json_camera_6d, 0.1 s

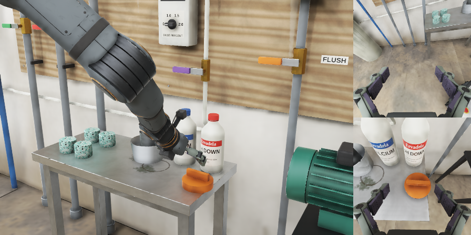R 32 126 1075, 38 47 79, 85 16 -51, 105. L -856 51 893, 23 29 93, 89 33 -32, 106. Camera 543, 0 -95 -30
{"right": {"position": [0.032, 0.126, 1.075], "rotation": [0.370, -0.865, 0.339, 0.847, 0.164, -0.505], "gripper": 0.105}, "left": {"position": [-0.856, 0.051, 0.893], "rotation": [0.400, -0.899, 0.179, 0.887, 0.330, -0.323], "gripper": 0.106}}

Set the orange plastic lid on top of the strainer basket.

{"right": {"position": [0.046, 0.139, 1.061], "rotation": [0.378, -0.863, 0.336, 0.838, 0.164, -0.521], "gripper": 0.104}, "left": {"position": [-0.857, 0.051, 0.893], "rotation": [0.400, -0.899, 0.179, 0.887, 0.330, -0.323], "gripper": 0.106}}
